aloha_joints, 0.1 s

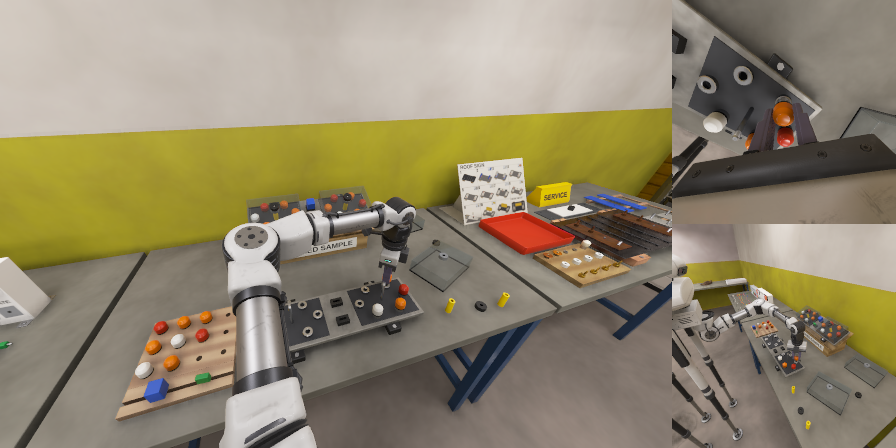R joints -10 103 95 91 -102 -86 -130, 687 -322 80, 0 1 -100, 76 -65 0, 26. Torso joints 619. Base. Camera 256 -26 582, 81 -25 -53, -29 -96 0
[-0.170, 1.792, 1.650, 1.591, -1.788, -1.496, -2.273, 0.23, 0.619, 0.000, 0.000, 0.000]

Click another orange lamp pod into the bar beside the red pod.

[-0.168, 1.775, 1.662, 1.594, -1.770, -1.484, -2.277, 0.15, 0.619, 0.000, 0.000, 0.000]
